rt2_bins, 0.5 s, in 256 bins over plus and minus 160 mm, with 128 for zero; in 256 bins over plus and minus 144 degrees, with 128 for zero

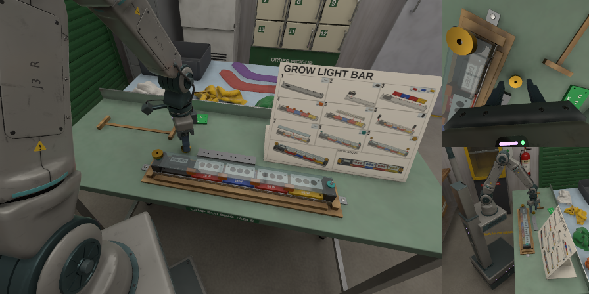R 354 -297 41, 0 1 -100, 99 -15 0, 48. Base. Camera -132 -162 509, 62 -35 -71, -48 -88 1

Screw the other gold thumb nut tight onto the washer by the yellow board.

0 128 127 116 128 128 127 144 128 128 128
